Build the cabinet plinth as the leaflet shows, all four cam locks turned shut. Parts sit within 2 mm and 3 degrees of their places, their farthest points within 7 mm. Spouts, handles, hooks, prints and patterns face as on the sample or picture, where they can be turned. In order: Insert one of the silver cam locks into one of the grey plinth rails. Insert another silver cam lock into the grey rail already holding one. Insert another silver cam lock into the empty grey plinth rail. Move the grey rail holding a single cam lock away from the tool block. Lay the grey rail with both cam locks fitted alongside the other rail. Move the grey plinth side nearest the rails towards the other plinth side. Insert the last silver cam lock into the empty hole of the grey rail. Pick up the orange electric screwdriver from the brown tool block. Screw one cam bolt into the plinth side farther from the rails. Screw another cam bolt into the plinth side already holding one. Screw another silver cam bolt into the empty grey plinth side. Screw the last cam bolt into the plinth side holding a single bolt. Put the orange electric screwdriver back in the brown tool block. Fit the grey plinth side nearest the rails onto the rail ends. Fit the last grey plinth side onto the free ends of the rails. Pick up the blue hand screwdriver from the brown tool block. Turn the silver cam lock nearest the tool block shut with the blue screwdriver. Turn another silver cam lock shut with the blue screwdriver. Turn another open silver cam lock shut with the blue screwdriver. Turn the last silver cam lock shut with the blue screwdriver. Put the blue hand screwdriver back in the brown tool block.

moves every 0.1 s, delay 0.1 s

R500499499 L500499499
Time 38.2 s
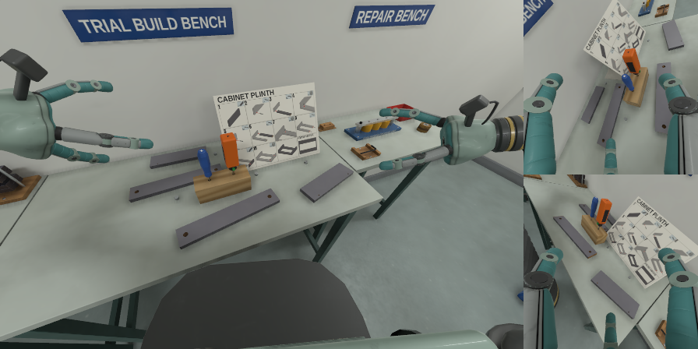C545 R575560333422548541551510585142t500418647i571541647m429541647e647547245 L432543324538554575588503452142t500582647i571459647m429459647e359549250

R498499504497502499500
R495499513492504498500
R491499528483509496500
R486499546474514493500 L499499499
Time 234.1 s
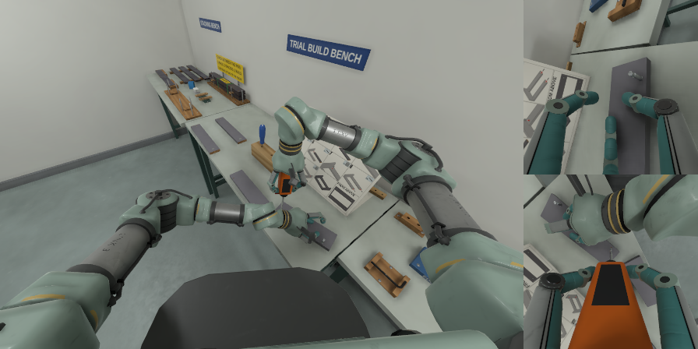C545 R521607345500600501411500546036t500471645i526514645m485511645e585566323 L552644329581556518491542409040t500527646i525486646m476486646e437594310

R500503499i462474471 Lm491501502
R500503499
R500503499
R500503499
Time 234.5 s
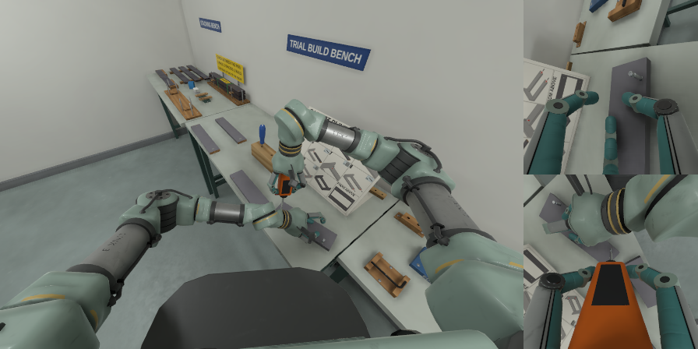C545 R521609345500600501411500546036t500471645i527514645m485511645e585566323 L552644329581556517491542409040t500527646i525486646m476486647e437594310

R501503499
R501503499
R501503500499500499500
R500503500
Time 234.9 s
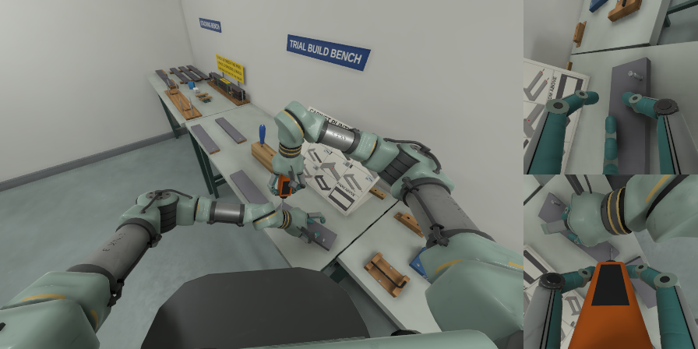C545 R521609345500600501411500546036t500471645i527514645m485511645e586567323 L552644330581556518491542410040t500527646i525486646m476486647e437594311

hold
R500502499500500500500 Lt500510502
R501503499 Lm491500502
hold
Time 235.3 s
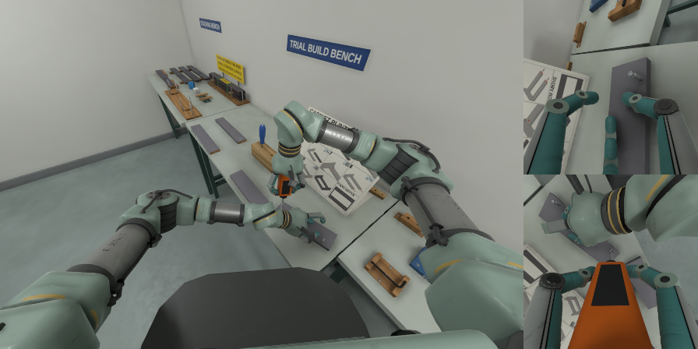C545 R521610345500600500411500545036t500471645i527514645m485511645e585567323 L552644330581556518491542410040t500527646i525486646m476486647e437594311

hold
hold
hold
hold
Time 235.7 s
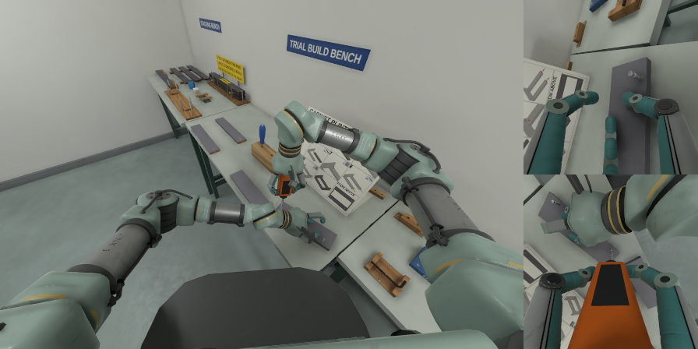C545 R521610346500600501411500545036t500471645i527514645m485511645e585567324 L552644330581556518491542410040t500527646i525486646m476486647e437594311

hold
hold
R501505499
R501508499 Lt500510503
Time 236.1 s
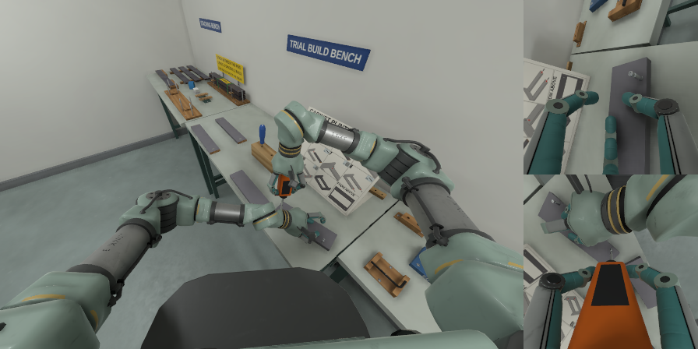C545 R521610346500600501411500545036t500471645i527514645m485511645e585567323 L552644330581556518491542410040t500527646i525486646m476486647e437594311

R501509499
hold
R501510499 Lm490500502
hold
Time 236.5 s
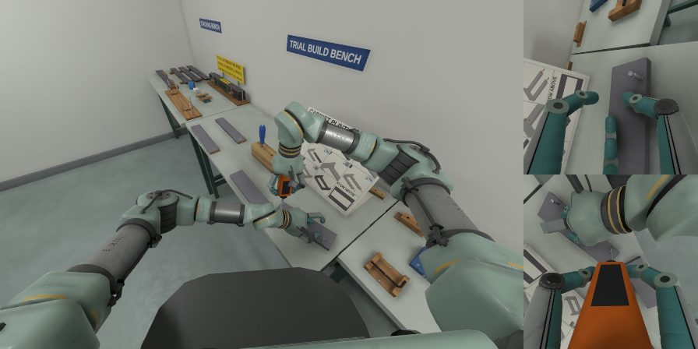C545 R521610346500600501411499545036t500471645i527514645m485511645e585567324 L552644330581556518491542410040t500527646i525486646m476486647e437594311

Ri460478472m534478469
R501510499
hold
R501510499
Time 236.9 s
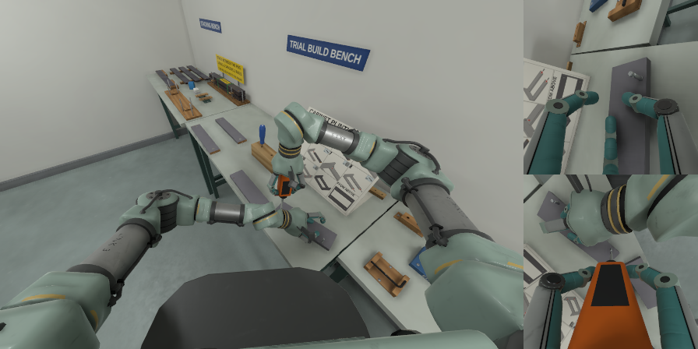C545 R521610346500600501411500545036t500471645i527514645m485511645e585568324 L552644330581556518491542410040t500527646i525486646m476486647e437594311

hold
R501510499
hold
R501510499
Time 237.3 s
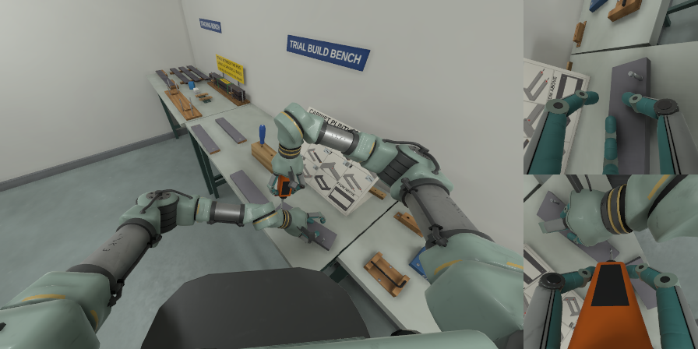C545 R521611346500600501411500545036t500471645i527514645m485511645e585568324 L552644330581556518491542410040t500527646i525486646m476486647e437594311

hold
R501510499
hold
R501510499
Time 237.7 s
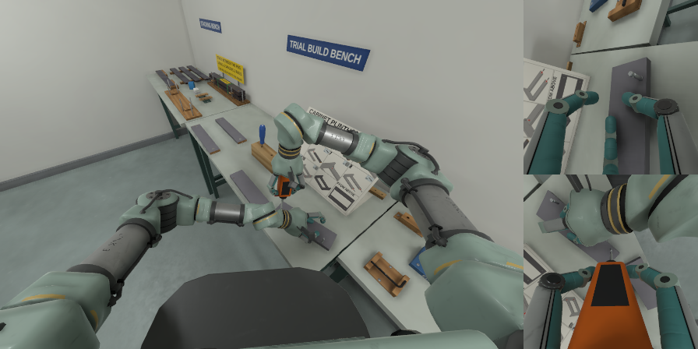C545 R521611346500600501411500545036t500471645i527514645m485511645e585568324 L552644330581556518491542410040t500527646i525486646m476486647e437594311

hold
R501510498
hold
R501510498
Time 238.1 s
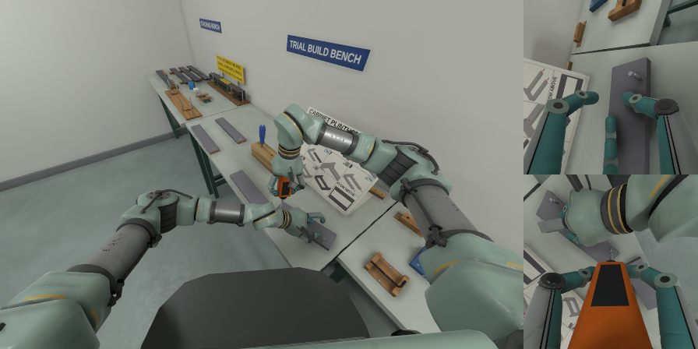C545 R521611346500600501411500545036t500471645i527514645m485511645e585568324 L552644330581556518491542410040t500527646i525486646m476486647e437594311

R501510499
hold
R501510499
Lm490499501
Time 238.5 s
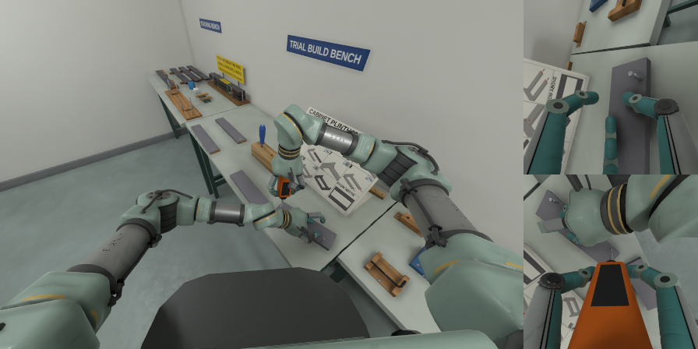C545 R521611346500600501411500545036t500471645i527514645m485511645e585568324 L552644330581556518491542410040t500527646i525486646m476486647e437594311

R501510499
hold
R501510498 Lm490500502
hold
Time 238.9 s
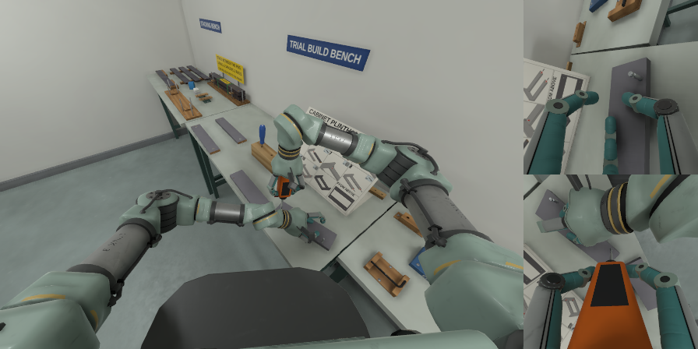C545 R521612346500600501410500544036t500471645i527514645m485511645e585568324 L552644330581556518491542410040t500527646i525486646m476486646e437594311

hold
R501503499 Lt500511502
R502496499 L498507499t500516502i503498500m486498502
R505489498 L498502499t500517502i504498500m485497502
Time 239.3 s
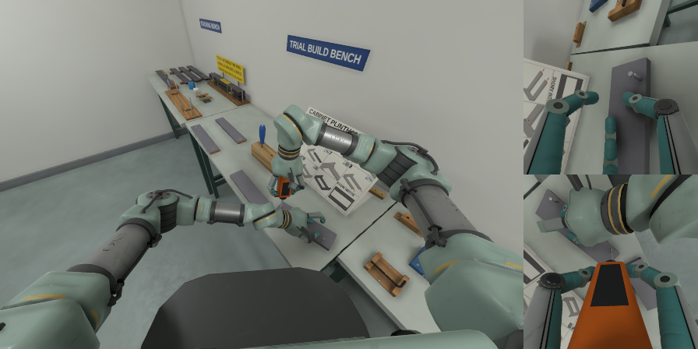C545 R521611346500600501410500544036t500471645i527514645m485511645e585568324 L552644330581556518491542410040t500527646i525486646m476486646e437594311

R511483497 L497497498t500517502m484496502
R526482495 L495492497t500516502
R542486493 L495487496t500513502m487498501e496487506
R559491491501500499500 L495483497t500506501i499500500m496500500
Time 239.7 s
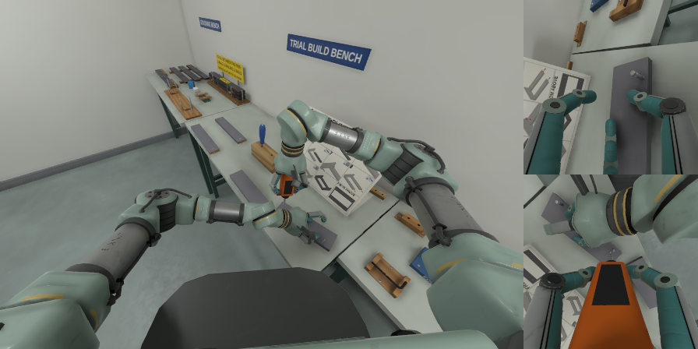C545 R525608344500600500411500546036t500471645i526515645m485511645e591565321 L551643329581556518491541409057t500539647i528484646m466482648e436592310

R570494490 L496479497t500491499i494503499m510504498
R577495489 L493478496t500486498i493504498m516506497
R580495488500500499500 L490477494t500488498m514505497
R581496488 L485479492t500499500i503498501m501499500
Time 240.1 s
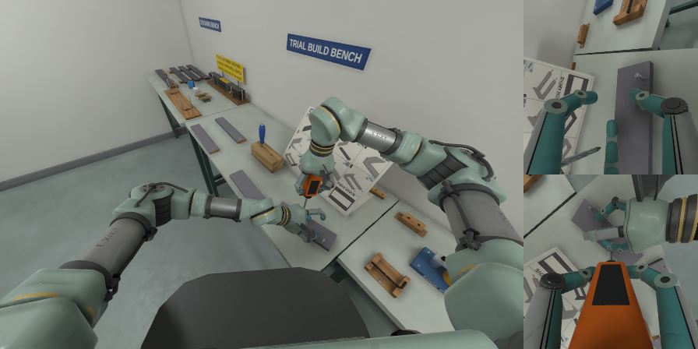C545 R544606342501600501411500546036t500471645i526515645m485511645e606563313 L549638328580557518491541409049t500536647i525486646m470485647e434588312

R581496489 L482480491t500501500i506497501
R581496490501500499500 L478482489i506497502
R581496491i461476472m535480469 L475483487
R582497492 L473484486
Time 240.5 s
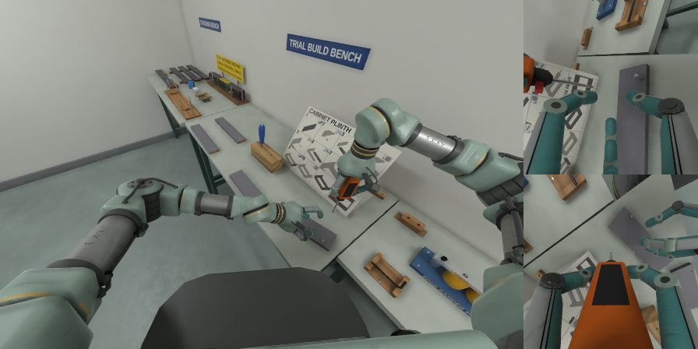C545 R573606339501600502411500545036t500471645i526515645m485510645e628560293 L543631326580557518491541409049t500533646i528484646m472484646e426584312

R582498493 L473484485
R582498497 L472484485500501499500
R581498500 L472484485
R580499506500500498500 L472484485
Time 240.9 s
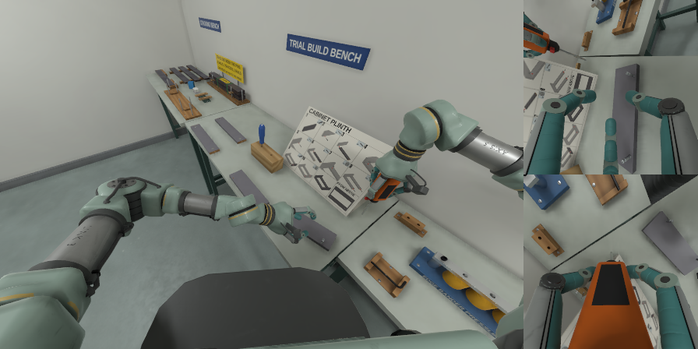C545 R600606338501600502411500545036t500471645i527515645m485511645e638557277 L535626322580557518491541409049t500533646i529484647m472484646e416582310

R577500513 L473485485
R566500522 L475486486501500499500
R553500529500500498500 L477487488
R538499536 L480489490
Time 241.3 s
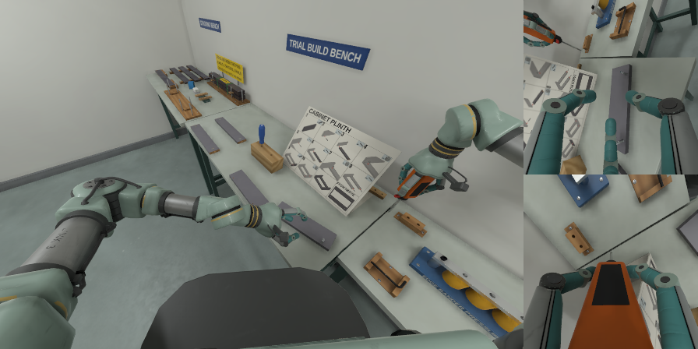C545 R624606343502600502411501545036t500471645i527515645m485511645e639556275 L526622318581556518491542410049t500533646i529484647m472484646e408580307

R527499540 L483491491
R517499542 L489493493
R510500542
R502500540
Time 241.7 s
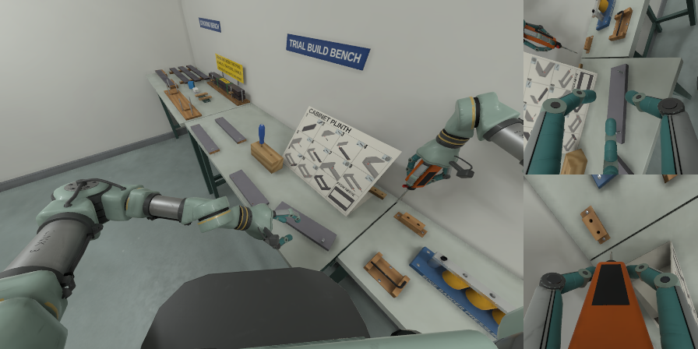C545 R633607354503600501411502545036t500471645i527515645m485511645e635556283 L522619315581556518491542410049t500533646i529484647m472484646e404579306

R496500537
R490500533
R486500530
R484499527
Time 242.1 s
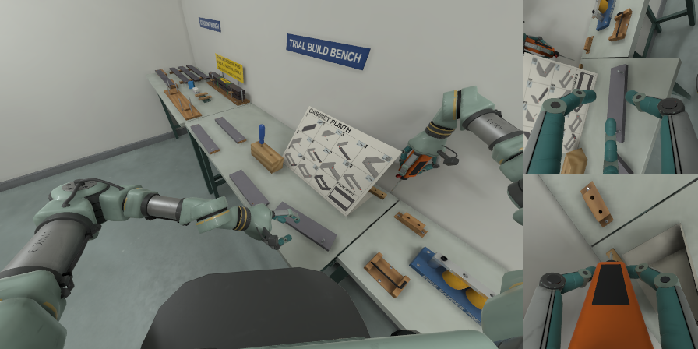C545 R634608367503600501411502545036t500471645i527515645m485511645e627555295 L522619315581556518491542410049t500533646i529484647m472484646e404578305

R483498526i461475472m536480469
R482498524
R482499523
R483499521
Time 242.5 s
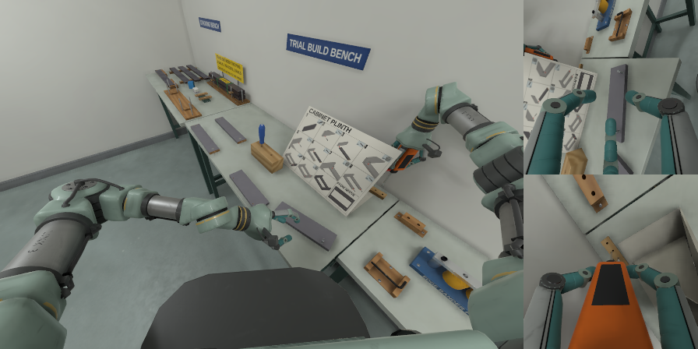C545 R629609376503600501411502545036t500471645i527514645m485511645e618555304 L522619315581556518491542410049t500533646i529484647m472484646e404578305

R485498518
R489498511
R493497505
L499499498
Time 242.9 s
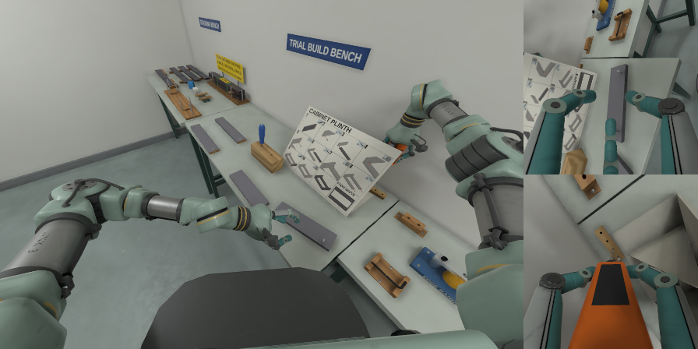C545 R624609383503600501411502545036t500471645i527514645m485511645e609554312 L522619315581556518491542410049t500533646i529484647m472484646e404578305

hold
hold
hold
hold
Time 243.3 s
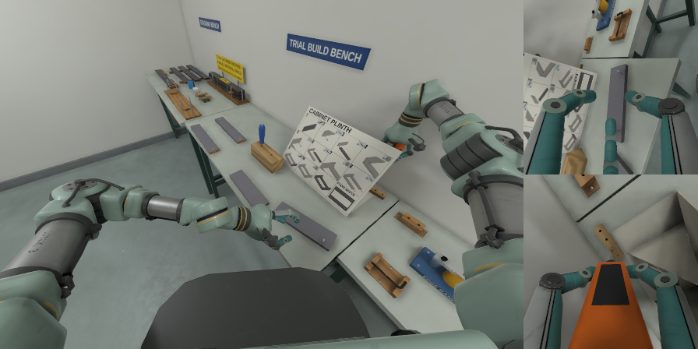C545 R624609383504600502411502545036t500471645i527514645m485511645e608554312 L522619315581556518491542410049t500533646i529484647m472484646e404579305

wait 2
R496497495
hold
R496497495i462474472m536481469
hold
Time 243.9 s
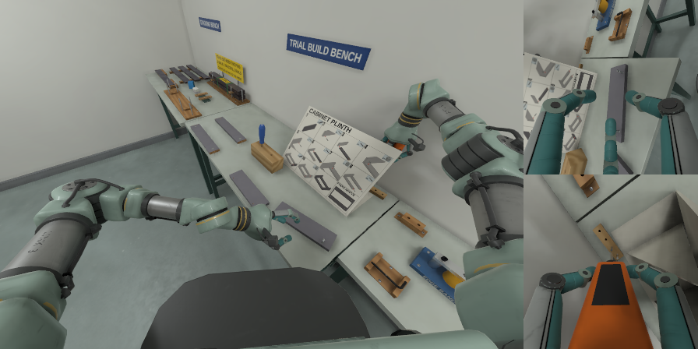C545 R624609383504600502411502545036t500471645i527514645m485511645e609554311 L522619315581556518491542410049t500533646i529484647m472484646e404579305

hold
hold
R498497496501499500500
R498498494501497499500
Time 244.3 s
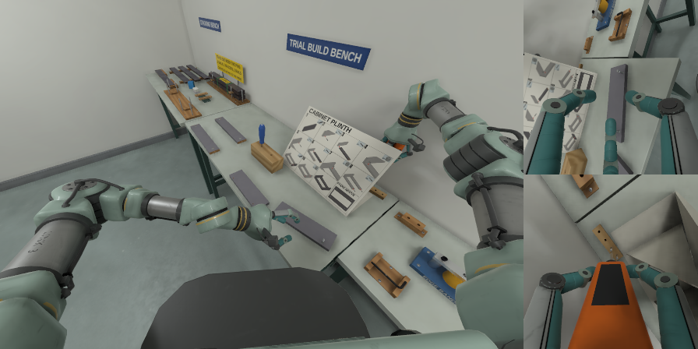C545 R623609383504600502411502545036t500471645i527514645m485511645e610554311 L522619315581556518491542410049t500533646i529484647m472484646e404579305

R498500494
R498501495
R499502497
R498503498
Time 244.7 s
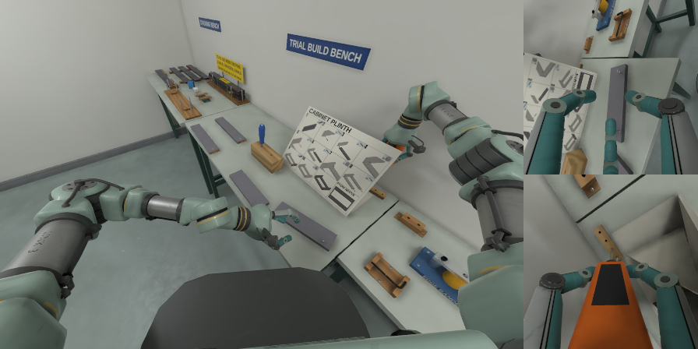C545 R623610382504600503410503543036t500471645i527514645m485511645e612555310 L522619315581556518491542410049t500533646i529484647m472484646e404579305

R498503498
R498503498
hold
hold
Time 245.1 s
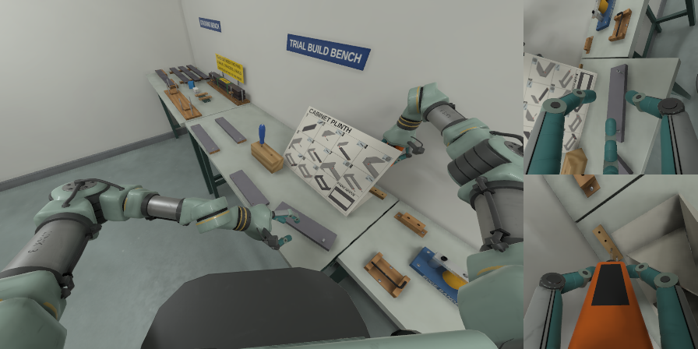C545 R623611382504600503410503543036t500471645i527514645m485511645e612556310 L522619315581556518491542410049t500533646i529484647m472484646e404579306

hold
R500503498
hold
hold
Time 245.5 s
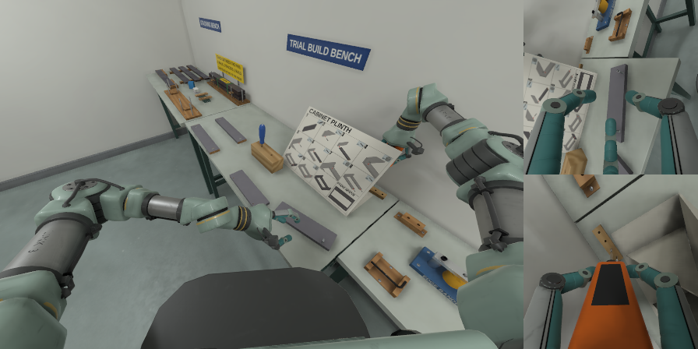C545 R623611382504600503410503543036t500471645i527514645m485511645e611556310 L522619315581556518491542410049t500533646i529484647m472484646e404579306

hold
hold
hold
hold
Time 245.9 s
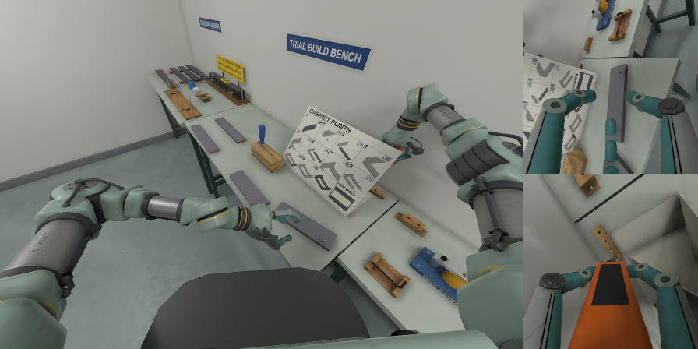C545 R623611382504600503410503543036t500471645i527514645m485511645e611556310 L522619315581556518491542410049t500533646i529484647m472484646e404579306

R499495498 L495500502t500496500i496502499m504502500
R499489497 L491500505501500501500
R500483495 L486501508502499501500t500496500i496502500
R502478492 L482501508i496502499m503502499
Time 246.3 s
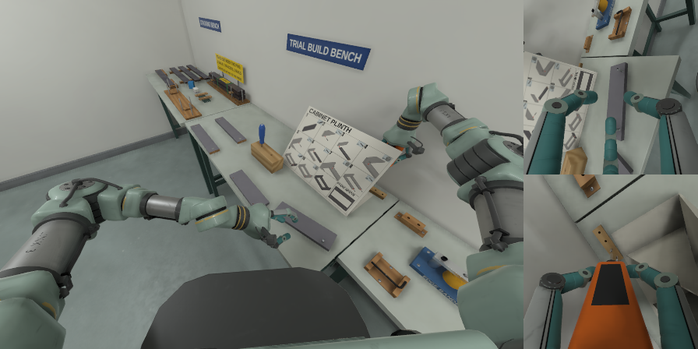C545 R623610382504600502410503543036t500471645i527514645m485511645e612555309 L520619316581556518491543410042t500529646i525486646m475486646e402577305

R506481485 L478502509503499500500i499501500m501501500
R511486479 L475503510504499500500t500497500i497502499m504502499
R516493473 L475503511504498500500t500501500i501499500m499500500
R519496471 L478503510503498500500t500500501i501499501m499499501
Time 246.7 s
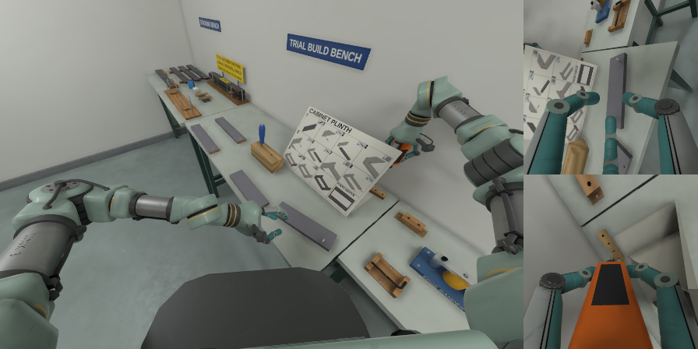C545 R626605378504600503410503543036t500471645i527514645m485511645e616553306 L514620319580556521492545411037t500527646i523487646m477487646e398576302

R519497468 L481503508503499500500i501499501
R518497466500500501500 L484502505502499499500
R514496461 L488501503
R508495457
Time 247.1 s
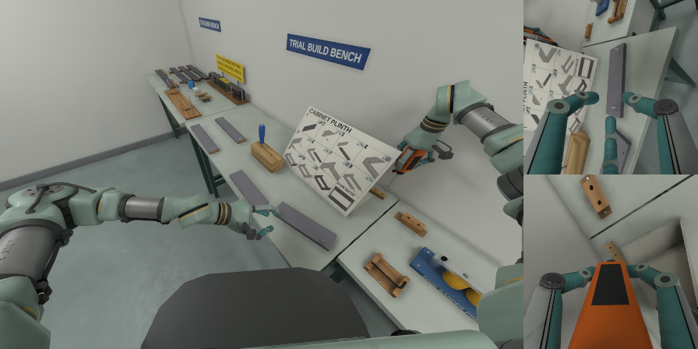C545 R633605367504600503410502543036t500471645i527514645m485511645e627554294 L507622323580555524493548412040t500528647i524486647m475486647e392575298

R498494453
R489493450
R480492450
R472490451
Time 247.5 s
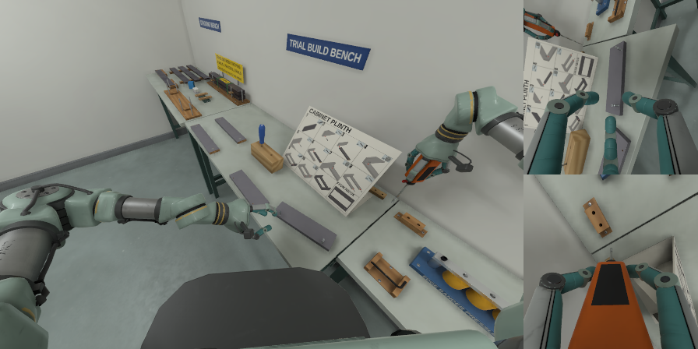C545 R631604352504600503410502543036t500471645i527514645m485511645e636555280 L507622323580554524494548412040t500528647i524486647m475486647e391575298

R459489457499499500500
R447489464499497500500
R434489471499496501500
R426489475499495501500
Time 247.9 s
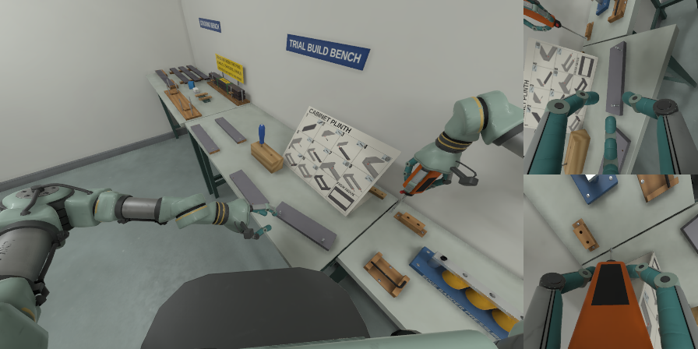C545 R617602340504600503409502541036t500471645i527514645m485511645e640554274 L507622323580554524494548412040t500528647i524486647m475486647e391575298

R421489477499494501500
R420490478499493501500
R419489478499493501500
R419489477499494501500
